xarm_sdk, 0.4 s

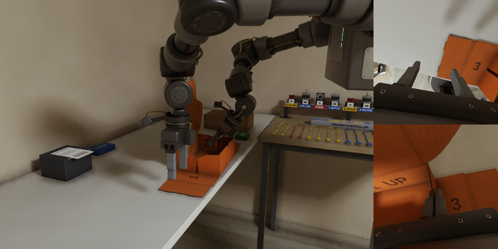R 524 -154 842, 63 -4 -77, -7 -100 0, 2. L 529 244 884, 1 0 -100, -7 -100 0, 68. Base. Camera 285 958 1191, 28 -93 -23, -96 -29 0
right.set_servo_cartesian([523.6, -154.2, 841.8, -179.8, -39.5, -3.9])
right.set_gripper_position(17)
left.set_servo_cartesian([528.8, 244.1, 883.8, -179.8, -0.4, -4.3])
left.set_gripper_position(523)
base.move(0.0, 0.0, 0.0)

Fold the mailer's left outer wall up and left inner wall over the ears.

right.set_servo_cartesian([524.2, -153.9, 829.4, -179.9, -40.3, -3.9])
right.set_gripper_position(0)
left.set_servo_cartesian([532.5, 270.5, 814.4, -179.9, -0.3, -4.1])
